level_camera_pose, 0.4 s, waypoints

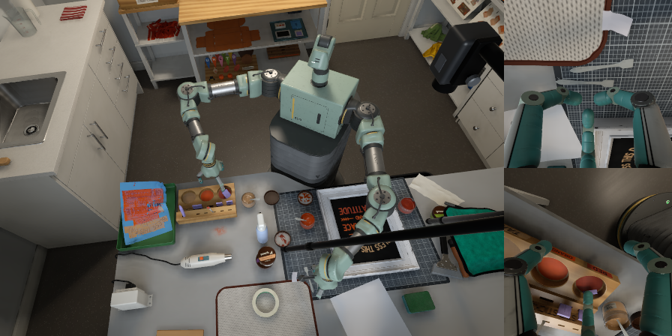R -257 1232 720, 0 100 0, 100 0 9, 117, tips 0 -67 147, 58 34 147, -56 33 147. L 193 1245 249, 0 100 0, -58 0 82, 21, tips 0 18 133, 16 -9 132, -16 -9 132. Base. Camera 1280, -6 84 53, 100 7 0
R436808430500600500600500509117t500500500i500500500m500500500 L548811312500600500442500582021t500500500i500500500m500500500 B500500500

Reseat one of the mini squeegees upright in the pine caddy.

R437807429500600500600500509125t500500499m490507498 L548811312500600501442500582021m499500500
